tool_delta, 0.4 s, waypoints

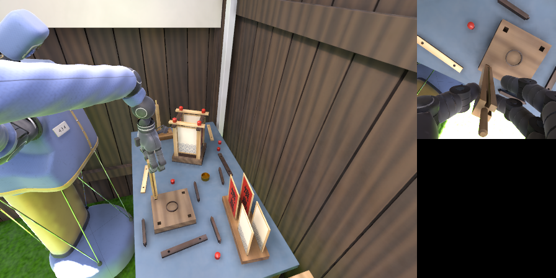R -200 598 614, -1 100 2, 65 2 -76, 20, tips 0 -20 177, 15 29 178, -15 16 178. Base. Camera 1626, 3 60 80, 100 -5 0

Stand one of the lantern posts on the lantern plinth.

R500500504500500500485t500506498i500500500m500488495 B500501499
